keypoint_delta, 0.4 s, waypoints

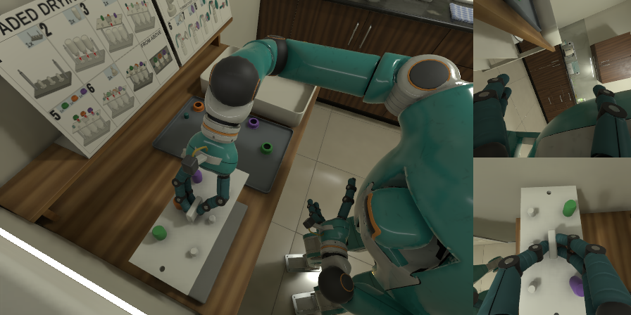R -59 410 172, -28 84 -47, -90 -5 44, 6, tips 0 -11 145, 12 12 146, -12 12 146. L 291 585 281, 23 12 97, 40 -92 2, 126, tips 0 75 145, 12 -74 147, -12 -74 147. Base. Camera 630, 3 82 57, 100 -4 0

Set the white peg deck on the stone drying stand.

R501507499495499502506500497t500519491i500485494m500484493 L500500500 B500500500
